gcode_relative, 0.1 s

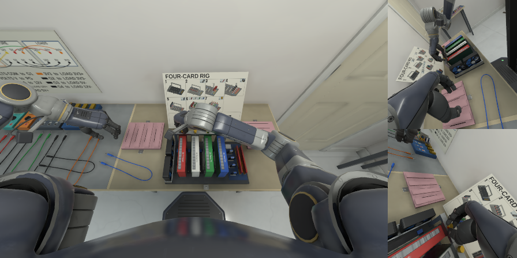R 410 51 148, 0 0 -100, 83 56 0, 2, tips 12 38 123, 25 54 124, 6 56 125, -10 44 56, -22 42 51. L 350 333 208, 0 0 -100, -18 98 0, 39, tips 15 -20 124, 23 -73 125, 7 -74 125, -10 -40 66, -21 -39 59. Base. Head 0 57. Camera 102 2 645, 54 0 -84, 0 -100 0

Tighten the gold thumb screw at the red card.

T1 G91 G1 X0.3 Y0.2 Z0.0 A0.0 B-0.5 C-2.7 S0.0
T1 M100 (middle) -0.3 -1.3 -0.5
T2 G91 G1 X0.0 Y0.0 Z0.0 A0.0 B0.0 C0.0 S38.6
